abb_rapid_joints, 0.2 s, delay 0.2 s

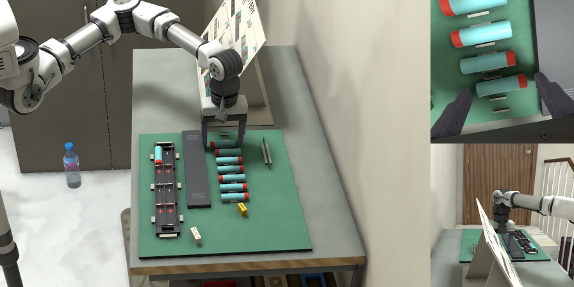R joints -28 100 88 103 80 90 33, 693 -206 36, 0 0 -100, -95 32 0, 82. Torso joints 591. Camera 55 -1405 1115, 36 69 -63, 90 -44 2
MoveAbsJ [-27.7,100.1,88.1,103.2,79.8,89.6,33.1], vmax, fine, tool0;
g_MoveTo 82.1;
Set_torso [591.3];

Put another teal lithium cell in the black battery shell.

MoveAbsJ [-27.7,100.1,88.1,103.2,79.8,89.5,33.1], vmax, fine, tool0;
g_MoveTo 58.1;
